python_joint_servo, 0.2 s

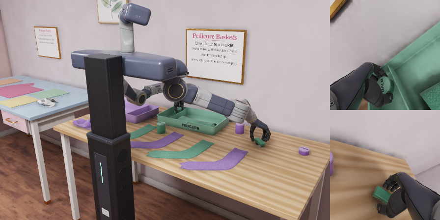R joints 46 67 -93 57 36 -57 70, 636 -399 35, 0 0 -100, 75 -66 0, 48, tips 15 16 124, 21 78 125, 4 79 125, -12 79 122, -28 81 109. L joints 6 59 -10 29 7 -47 3, 753 230 57, 5 0 -100, -100 -5 -5, 44, tips 15 -17 124, 21 -75 125, 4 -77 125, -13 -70 121, -27 -72 109. Torso joints 610. Base. Camera -917 -931 751, 75 58 -32, 60 -80 -2
right.servo_j([0.801, 1.173, -1.626, 0.989, 0.633, -0.998, 1.221])
right.gripper.move(0.048)
right.move_thumb(0.015, 0.016, 0.124)
right.move_index(0.021, 0.078, 0.125)
right.move_middle(0.004, 0.079, 0.125)
right.move_ring(-0.012, 0.079, 0.122)
right.move_little(-0.028, 0.081, 0.109)
left.servo_j([0.097, 1.024, -0.175, 0.497, 0.116, -0.816, 0.052])
left.gripper.move(0.044)
left.move_thumb(0.015, -0.017, 0.124)
left.move_index(0.021, -0.075, 0.125)
left.move_middle(0.004, -0.077, 0.125)
left.move_ring(-0.013, -0.070, 0.121)
left.move_little(-0.027, -0.072, 0.109)
torso.move(0.610)
base.move(0.000, 0.000, 0.000)

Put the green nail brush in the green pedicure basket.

right.servo_j([0.796, 1.163, -1.627, 0.977, 0.625, -0.988, 1.223])
right.move_thumb(0.015, 0.015, 0.124)
right.move_middle(0.004, 0.078, 0.125)
left.servo_j([0.093, 1.027, -0.174, 0.447, 0.116, -0.767, 0.050])
left.gripper.move(0.029)
left.move_thumb(0.016, -0.037, 0.120)
left.move_index(0.020, -0.063, 0.123)
left.move_middle(0.004, -0.069, 0.123)
left.move_ring(-0.012, -0.068, 0.121)
